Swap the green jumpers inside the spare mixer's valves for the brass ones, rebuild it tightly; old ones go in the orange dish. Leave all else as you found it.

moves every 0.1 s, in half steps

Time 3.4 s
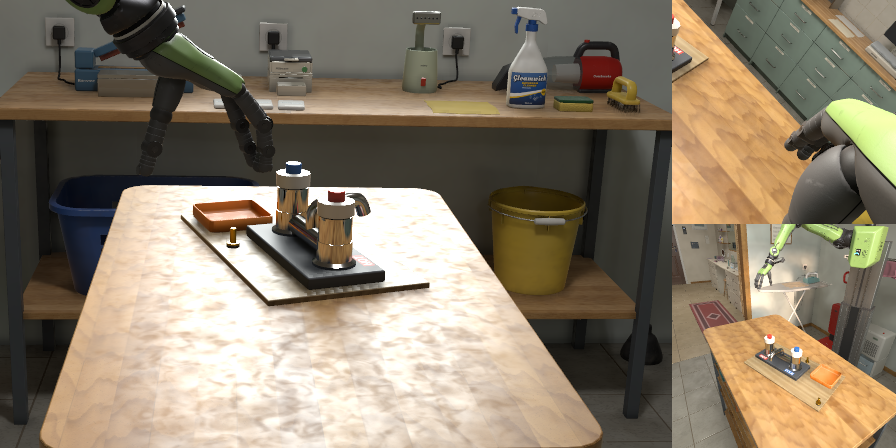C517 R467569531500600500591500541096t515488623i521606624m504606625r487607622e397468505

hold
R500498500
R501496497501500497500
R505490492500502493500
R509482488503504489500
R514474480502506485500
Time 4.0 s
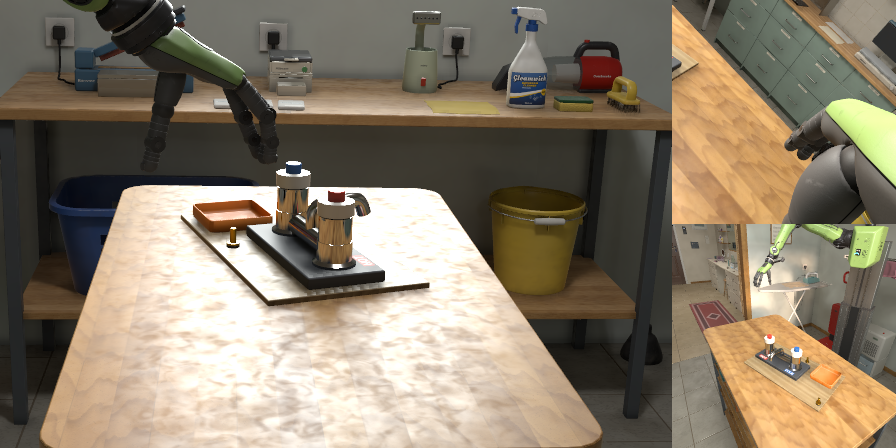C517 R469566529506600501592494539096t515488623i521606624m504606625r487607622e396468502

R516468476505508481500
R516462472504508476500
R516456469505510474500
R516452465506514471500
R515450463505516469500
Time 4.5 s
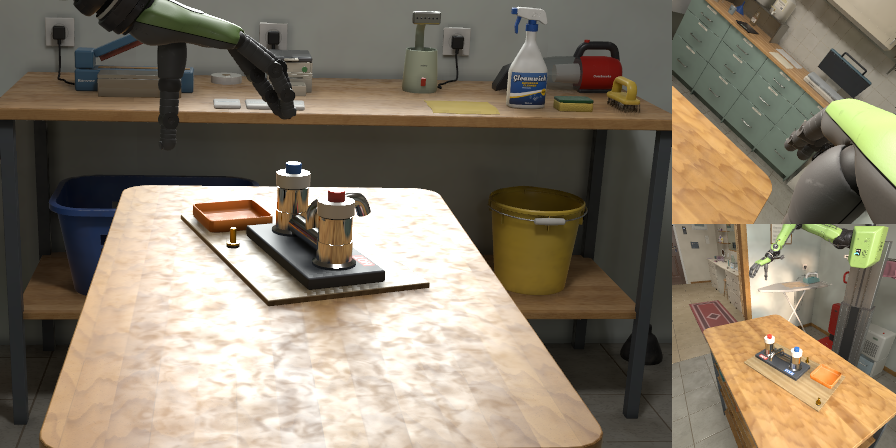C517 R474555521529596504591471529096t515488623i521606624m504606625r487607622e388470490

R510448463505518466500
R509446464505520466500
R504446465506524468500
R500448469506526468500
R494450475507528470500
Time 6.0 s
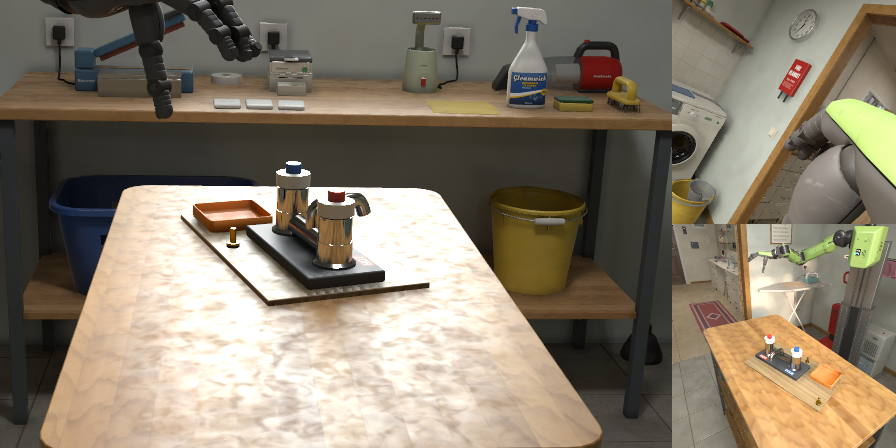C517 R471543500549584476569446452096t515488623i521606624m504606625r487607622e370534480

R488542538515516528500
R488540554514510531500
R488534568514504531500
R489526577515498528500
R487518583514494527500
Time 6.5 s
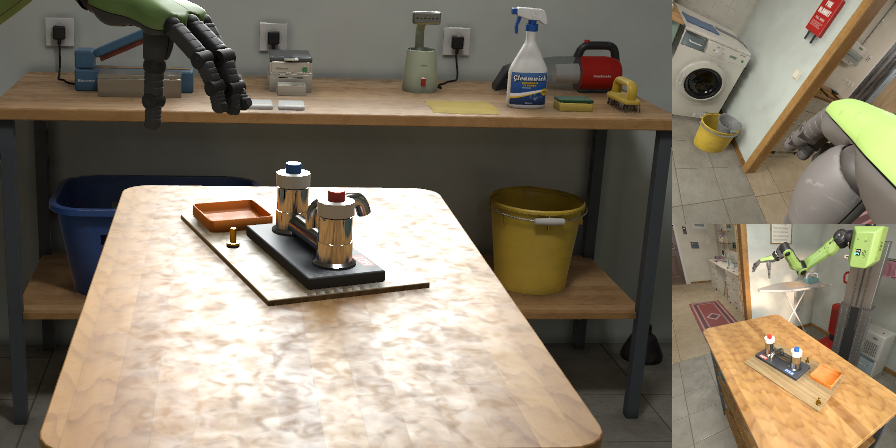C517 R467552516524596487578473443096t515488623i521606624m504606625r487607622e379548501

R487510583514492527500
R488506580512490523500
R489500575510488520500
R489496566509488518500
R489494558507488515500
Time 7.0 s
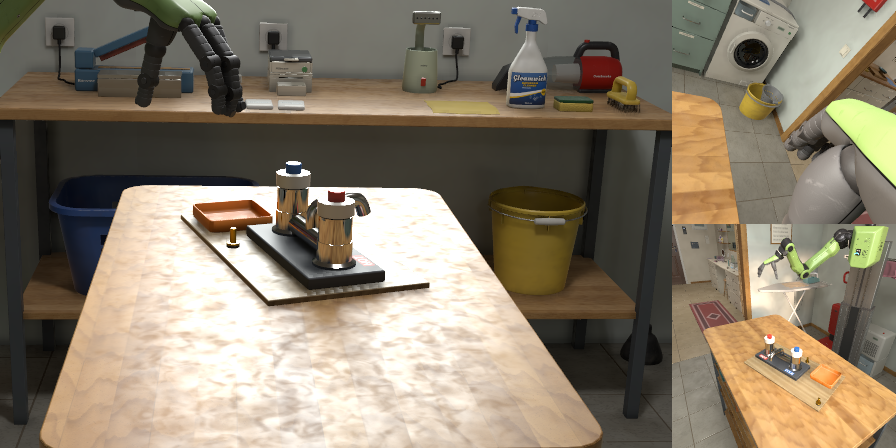C517 R463553536505600497586494450096t515488623i521606624m504606625r487607622e387551519

R490496546506490513500
R493496535505494509500
R496496521503496505500
R498498508
R499500503
hold
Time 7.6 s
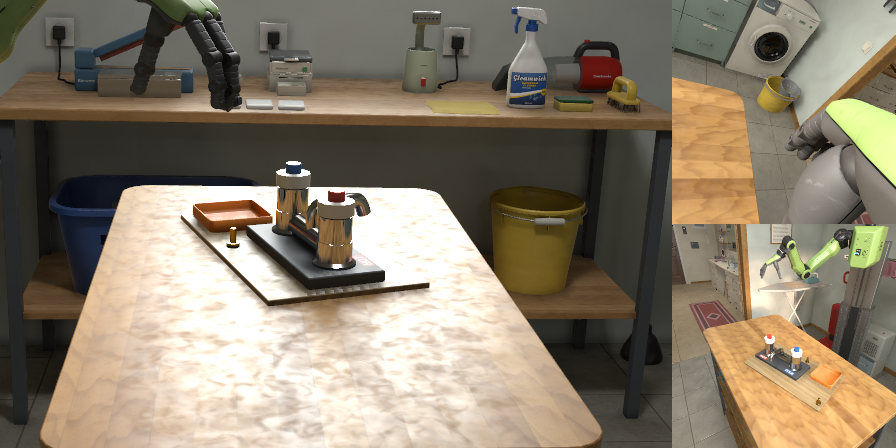C517 R461552542500600500589500454096t515488623i521606624m504606625r487607622e389551526

hold
B501500502
B505500512
B511500529
R503500505 B518501547
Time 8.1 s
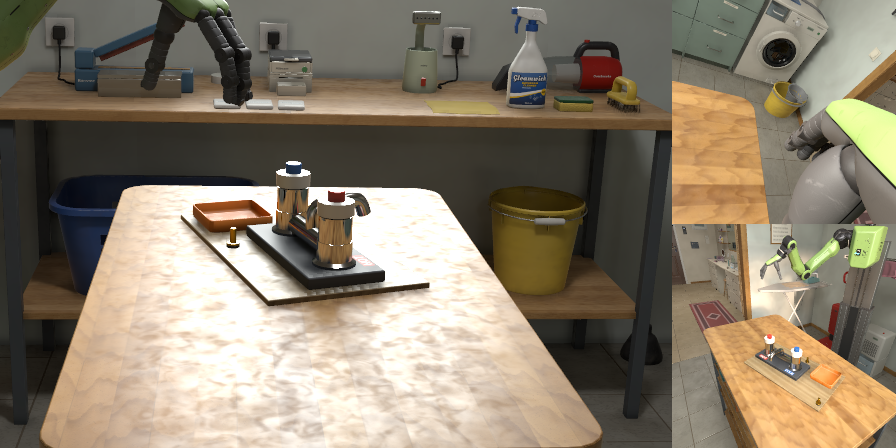C517 R465552551500600500591500458096t515488623i521606624m504606625r487607622e393551530

B524501560
R505502509 B527502567
B527502569
R498498501500500500500 B525502565
B522501554
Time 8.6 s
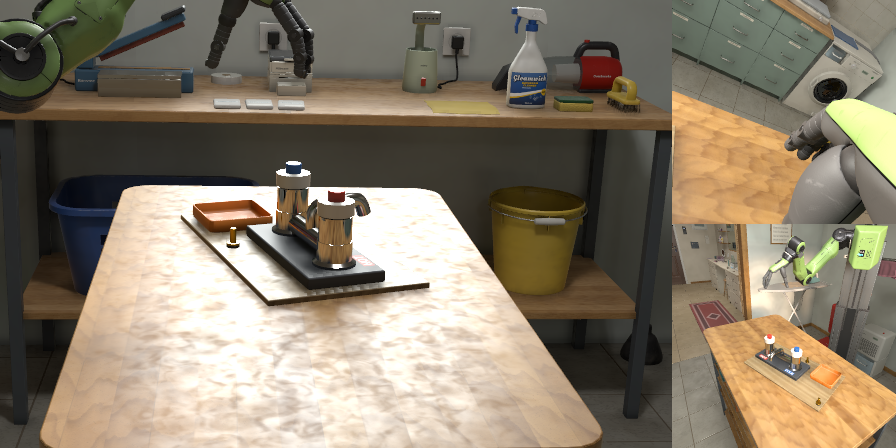C517 R477553601500600500598500481096t515488623i521606624m504606625r487607622e411551562

B517501540
B510500524
B506500508
R498498492 B513500498
B528500495
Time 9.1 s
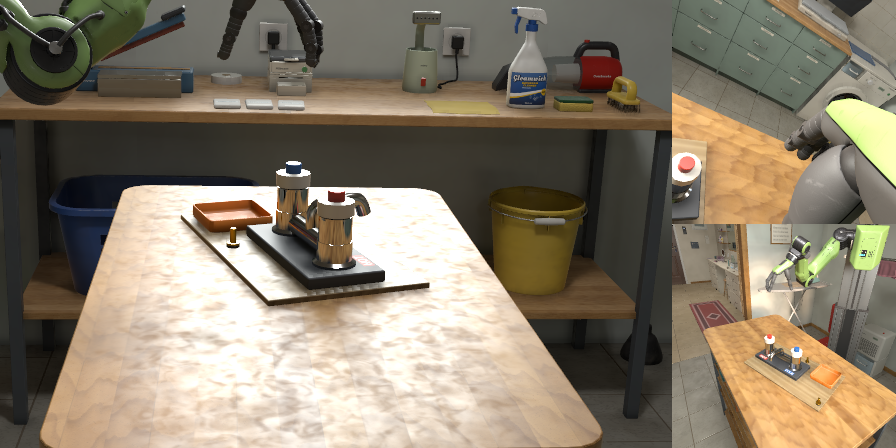C517 R480552614500600500599500486096t515488623i521606624m504606625r487607622e418551574

B544500494
B554500493
B559500492
B558500492
B552500492
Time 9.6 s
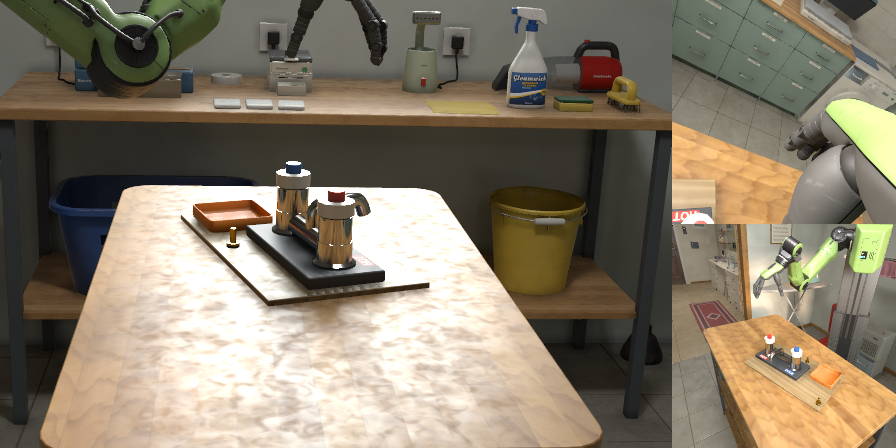C517 R503553631500600500599500484096t515488623i521606624m504606625r487607622e437551591

B541500494
B526500496
B511500498
hold
hold
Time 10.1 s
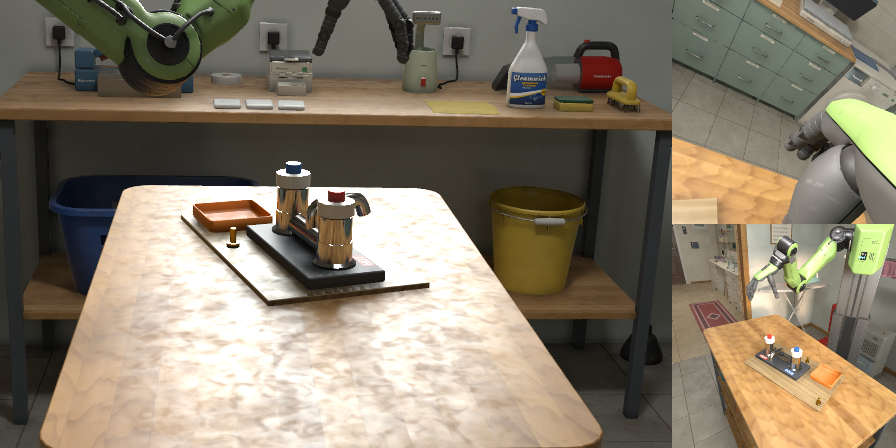C517 R509552635500600500599500483096t515488623i521606624m504606625r487607622e446551597

hold
hold
hold
hold
hold
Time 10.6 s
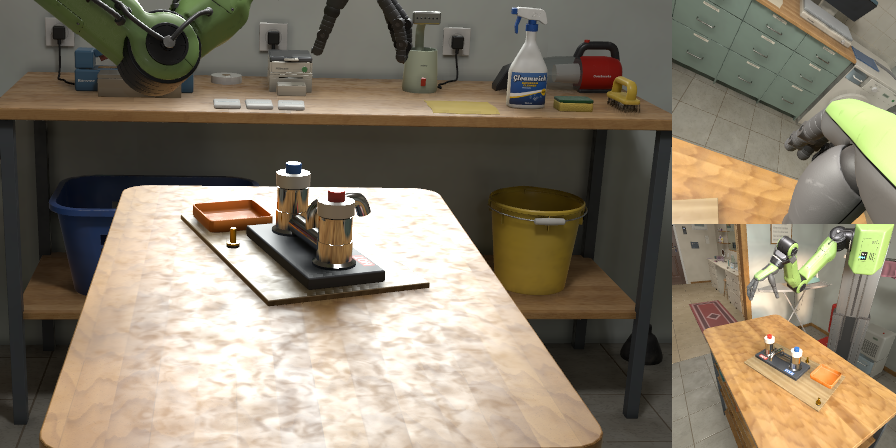C517 R509553635500600500599500483096t515488623i521606624m504606625r487607622e445551597

hold
hold
R501500502500500500500
R501506502
R500514500e500514500
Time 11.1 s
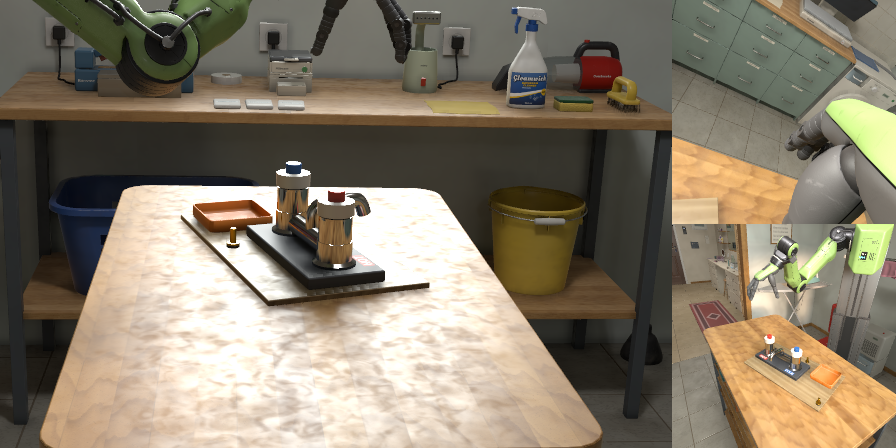C517 R509553635500600500599500483096t515488623i521606624m504606625r487607622e445551597

R499528498e501530502
R500542500e500544500
R501554502e496548498
R501554502e496548498
R498548501e497546499
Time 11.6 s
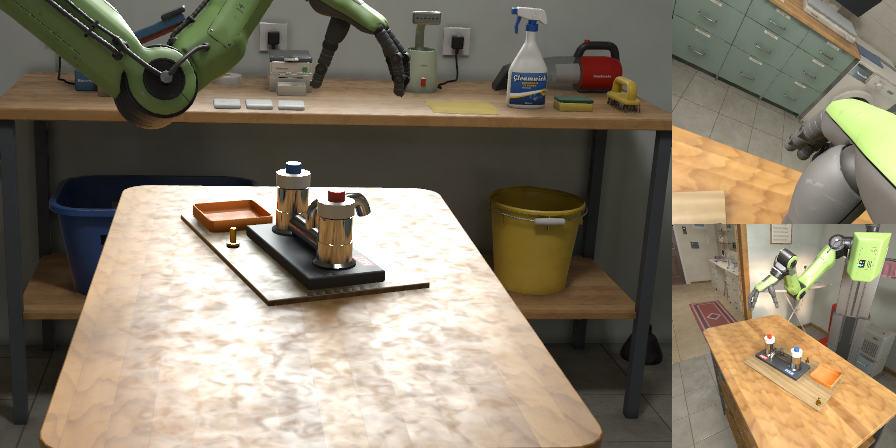C517 R509565635500600500599500483096t515488623i521606624m504606625r487607622e445561597

R497542499e500544500
R497540499e500542500
R500540500e500542500
R500540500e501540502
R500542500e500542500
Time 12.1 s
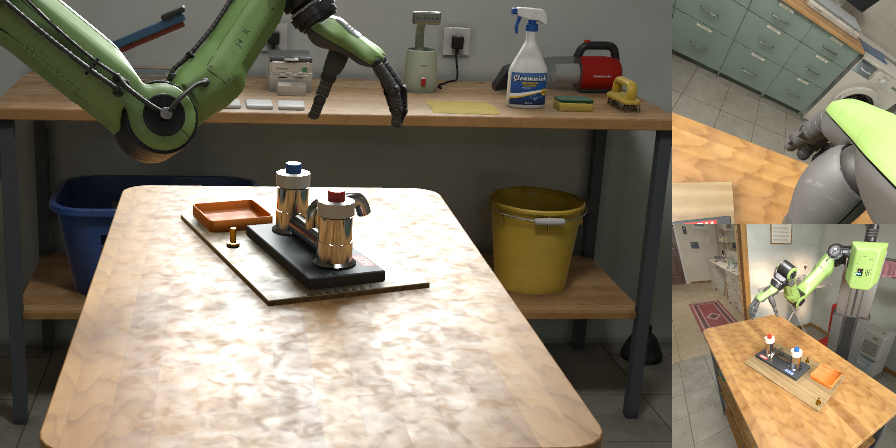C517 R509576635500600500599500483096t515488623i521606624m504606625r487607622e445573597

R500542500e500542500
R500538500e501540502
R500526500e505534504
R500512500e505520504
hold
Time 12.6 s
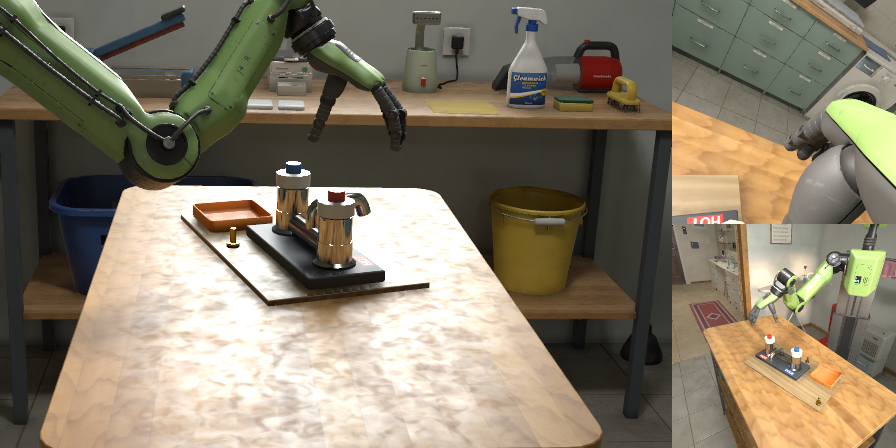C517 R509583635500600500599500483096t515488623i521606624m504606625r487607622e445582597

hold
hold
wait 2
Ri499500500m500495500r500499500
Ri497500500m500471496r500482501
Ri495500500m501446477r501452490
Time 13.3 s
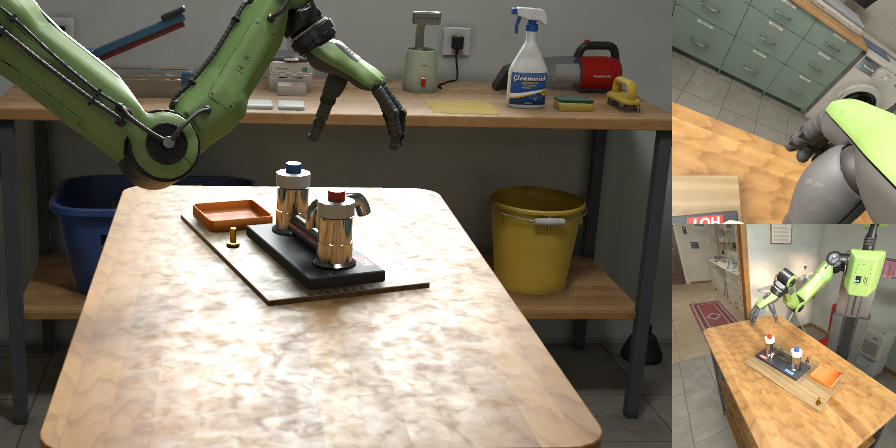C517 R509583635500600500599500483096t515488623i520606624m504597625r487602622e446582597

Ri495500500m502447460r502438461
Rm502469455r502456449
Rm501490471r502482461
Rr501498480
hold
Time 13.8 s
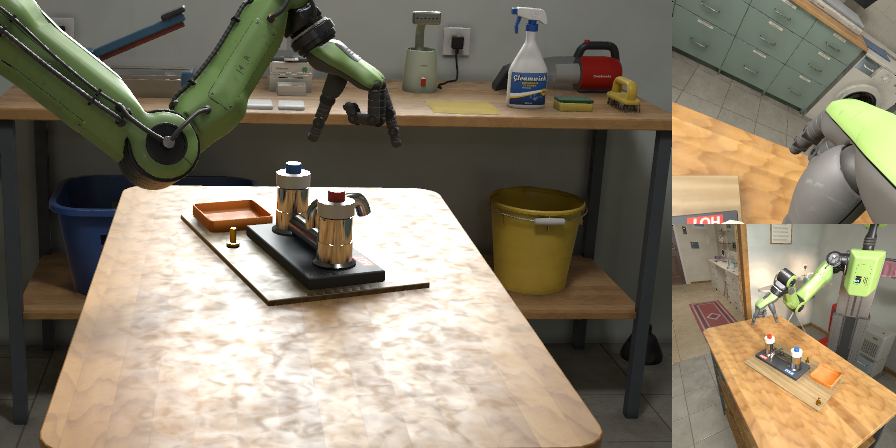C517 R509583635500600500599500483072t515488623i515605624m506544575r490540571e445582597

Rr500500495
Rr500500498
hold
Rt500501500i500498501
R498502501t500509502i500485502
R496506500t500512501i500483501
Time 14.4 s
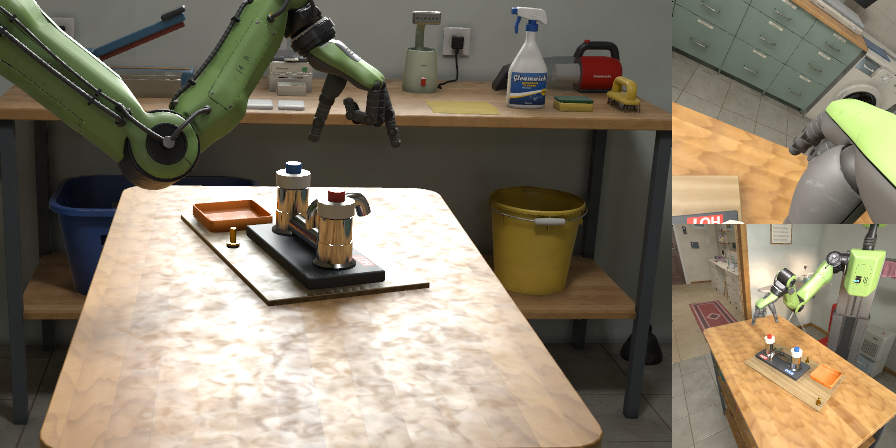C517 R509583635500600500599500483067t515490624i515601625m506544575r490540566e445582597

R496510500t500515501i500487500
R493514500t500511500i500490500
R493516500t500511500i500487500
R493516500t500512500
R494516501t500511500i500495500
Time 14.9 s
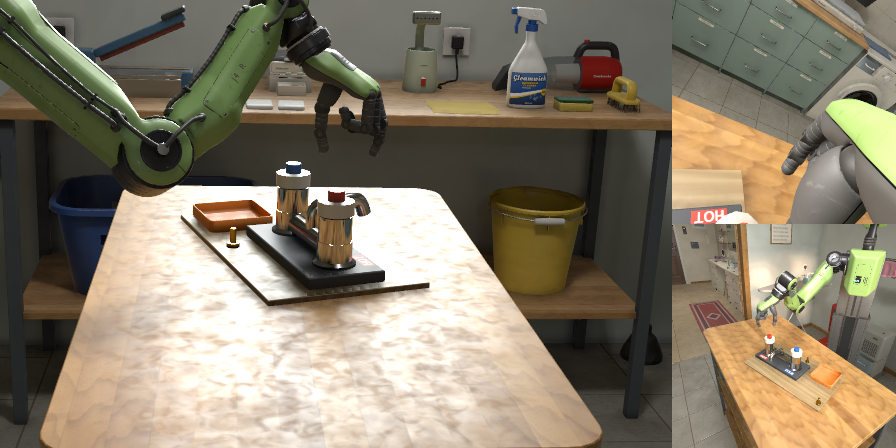C517 R507587635500600500599500483036t515510625i515578625m506544575r490540566e444584596

R491518501t500502500i500496500m500500499
R491520501t501513498i502483497m500500497r500500498
R491520501500498500500t500502500i500499500m501500500r499500500
R491520501i500501500m500500501r500500501
R491520501t499497500i498508501r500500501
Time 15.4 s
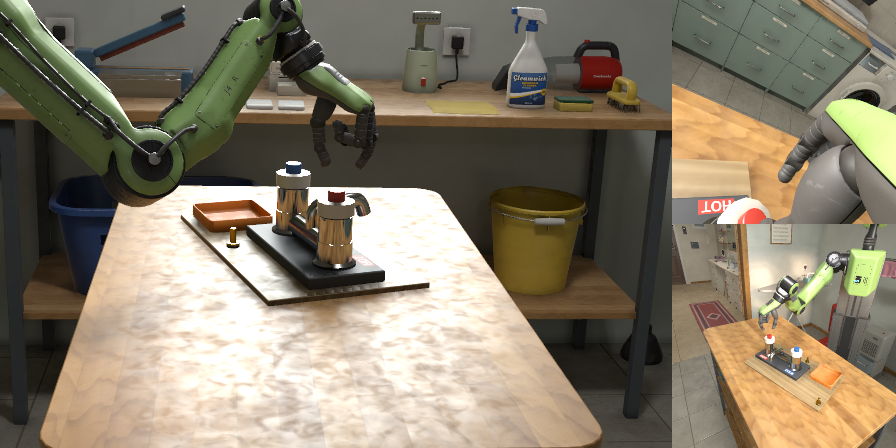C517 R505592635500600500599500484024t515519624i516572625m506544574r490540566e441587594

R493518500i499503500
R493516500
R493512500500498500500
R493512500
R496512500
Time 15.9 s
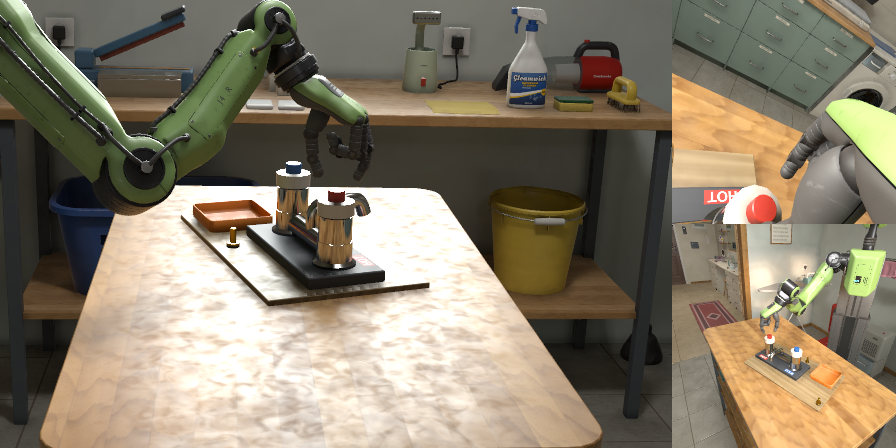C517 R503596635500600500599500485027t515518624i515575625m506544574r490540566e438589593

R497510499
R497506499
hold
hold
R500502500502502499500
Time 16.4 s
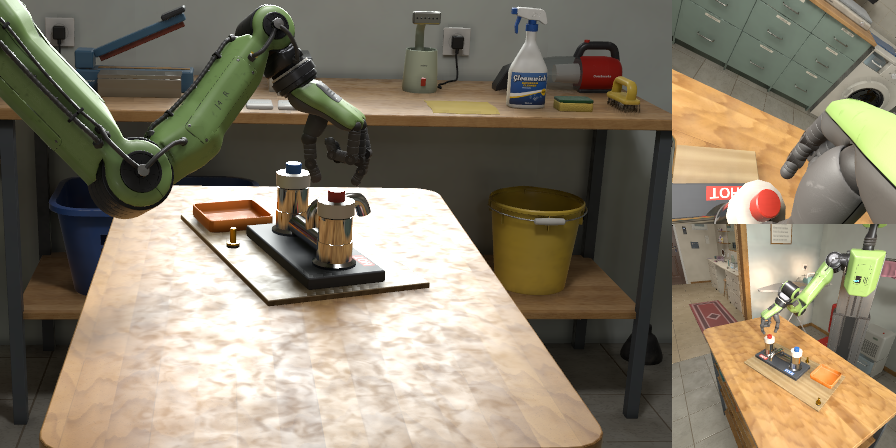C517 R503597635500600500599500485027t515518624i515575625m506544574r490540566e438590592

R499508498514518496500t500505500i500496500
R498516497526536493500
R497518495533542489500i500496500
R497518495534538486500t500503500i500496500m500500499
R496518493533534485500t500501500i500498500m501500500
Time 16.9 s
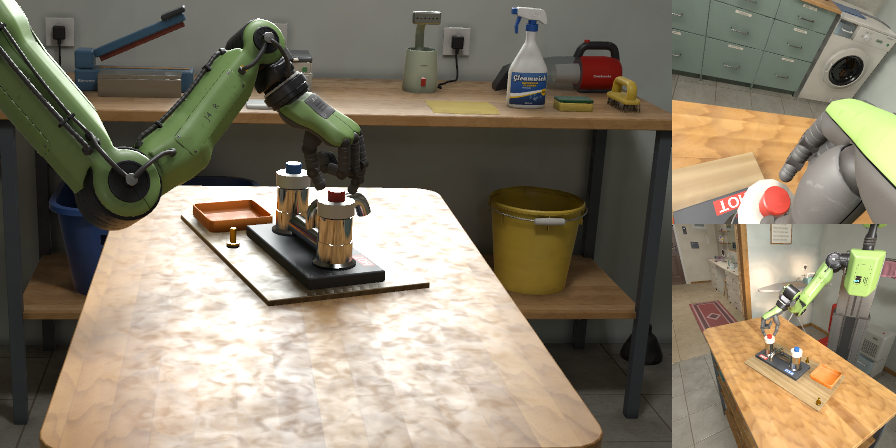C517 R503601634510597520591499459020t515523624i515571625m506544574r490540566e434593586

R494516494533528485500t500503500i500496500m500500501
R496510498520516490500i500496500m500500501
R500502500505504497500t500503500i500496500
Rt500503500i500496500
Rt500503500i500496500
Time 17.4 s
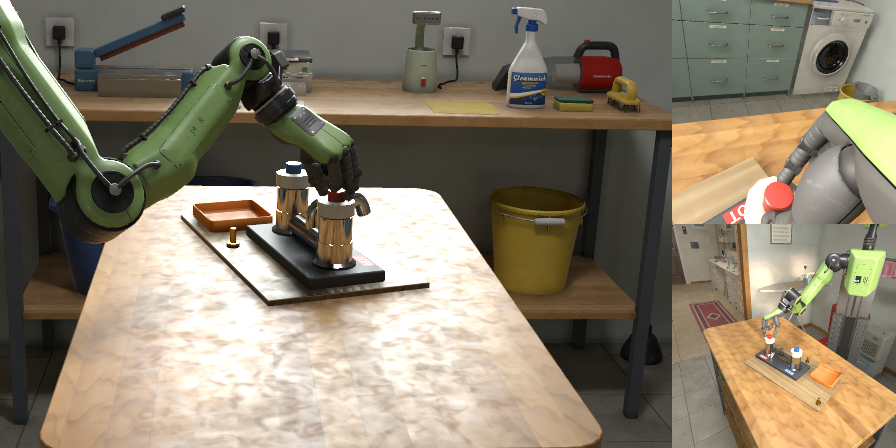C517 R503603634520593532585500448014t515526624i515566625m506544575r490540566e430595581

R498500501497498502500t500503500i500495500
R499500503491494505500t500503500i500501500
R503500505480482510500i500495499
R504498507469472514500t501510497i502486495m500500497r500500498
R504498507464462515500t501519494i503477492r500500497
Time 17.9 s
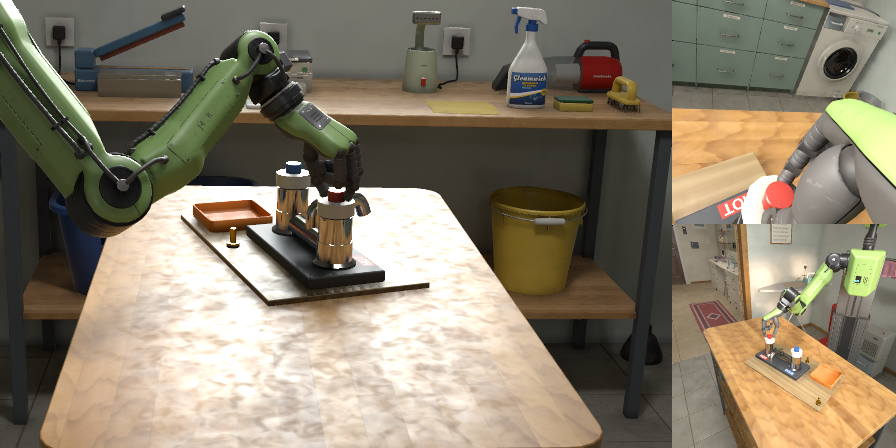C517 R503603634510597521591500458010t516529624i515565625m506544574r490540566e433593586

R502498508463454513500t501522492i504475490m500500497r500500497
R500498507461446510500i504476491m500500497r500500497
R500498507461440505500m500500497r500500497
R498498508461436501500t498521493m500500497r500500497
R496500509461434498500m500500497r500500497
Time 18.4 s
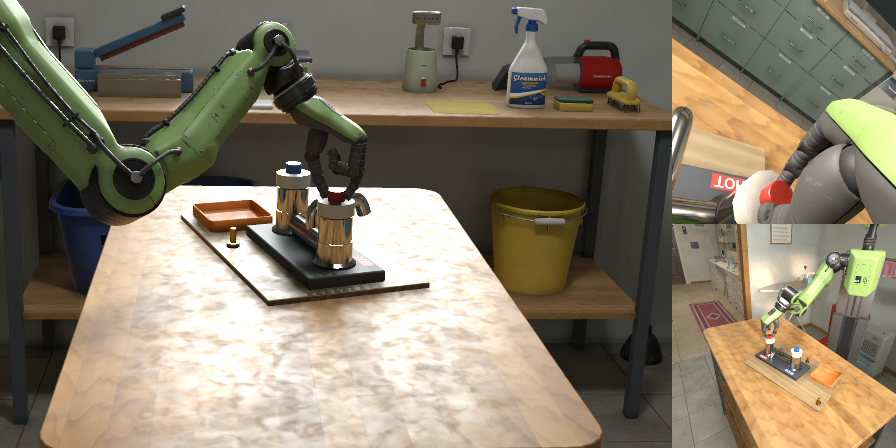C517 R503603635501599488600500506008t521531623i515563625m506544569r490540561e435592591

R494500509461432493500
R494500509465436489500t493519493i505476490m500500497r500501497
R496500505478458490500
Rt493519493i504475490m500500497
Rt498522492i497478491m500500497r500501499
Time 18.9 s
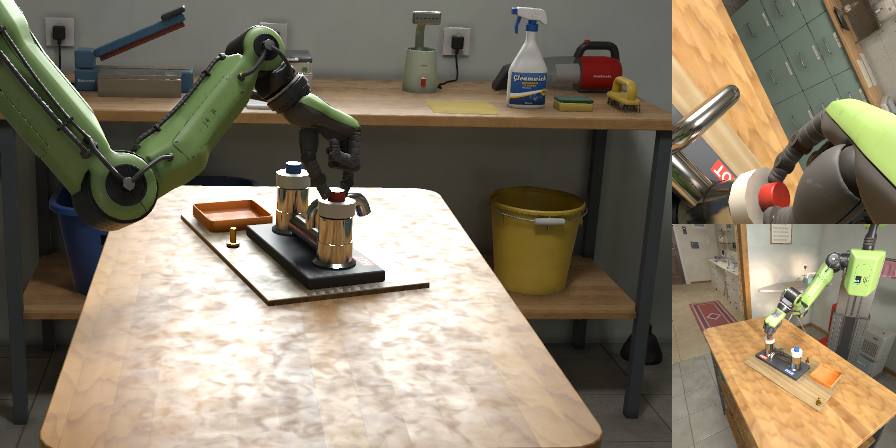C517 R503602635517593468589499546007t514530624i524560625m507544565r490541557e433594591

Rt503522492i495480492m500501498
R499502498
Rt507523492r500501499
R501498495501502502500t504516495i501485494
R502498496504508502500t500504499i500495499r500500501
